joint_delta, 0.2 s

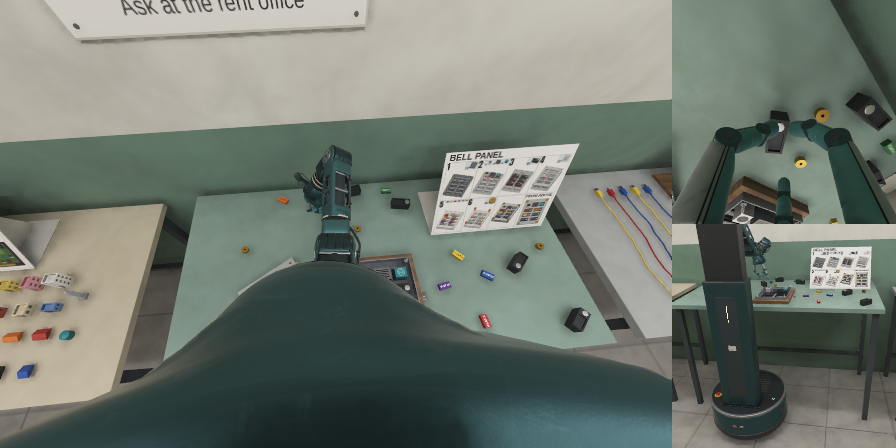R joints 8 32 68 34 -109 77, 547 -19 926, 5 -10 -99, 23 -97 11, 62, tips 0 -16 153, 13 8 152, -75 43 151. Torso joints 788. Base. Head -7 62. Camera 94 -7 1664, 47 -5 -88, -12 -99 0

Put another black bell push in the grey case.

R526504459559554566499t500499500i500500500m501500500
